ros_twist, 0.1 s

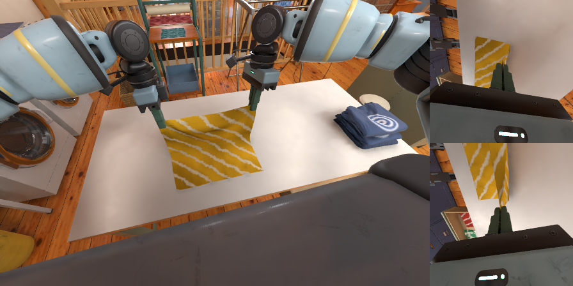R 517 -228 979, -21 8 -97, 97 9 -20, 2. L 515 63 975, -21 -5 -98, 98 0 -21, 2. Base. Head -14 55. Camera 179 -17 1311, 56 -14 -82, -24 -97 0

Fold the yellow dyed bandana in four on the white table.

right_twist: {linear: {x: 0.020, y: -0.001, z: -0.060}, angular: {x: 0.00, y: -0.05, z: 0.00}}
right_gripper: {position: 0.000}
left_twist: {linear: {x: 0.020, y: 0.001, z: -0.060}, angular: {x: -0.03, y: -0.09, z: 0.00}}
left_gripper: {position: 0.000}
cmd_vel: {linear: {x: 0.000, y: 0.000}, angular: {z: 0.00}}
head: {pan: 0.00, tilt: 0.00}
